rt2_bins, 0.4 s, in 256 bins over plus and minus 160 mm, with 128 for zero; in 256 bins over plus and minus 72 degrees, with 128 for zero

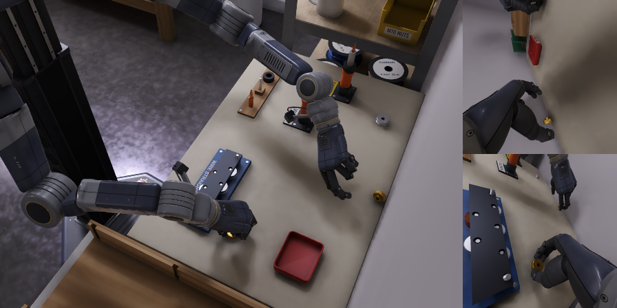R 539 -58 868, 0 0 -100, 63 78 0, 22, tips 15 27 124, 23 62 125, 6 64 125, -10 43 56, -22 42 51. L 707 193 901, 69 16 -71, -20 98 3, 80, tips 15 1 124, 24 -94 125, 6 -94 125, -10 -40 66, -22 -39 59. Base. Camera 835 -479 1833, -35 50 -80, 83 55 -2

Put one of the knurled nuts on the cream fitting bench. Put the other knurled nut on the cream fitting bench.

0 128 128 128 128 128 128 237 128 128 128 128 128 128 128 128 128 128 128 128 128 128 128 157 133 119 133 121 121 43 128 128 128 128 128 128 128 128 128 128 128 128 128 128 128 128 128 128
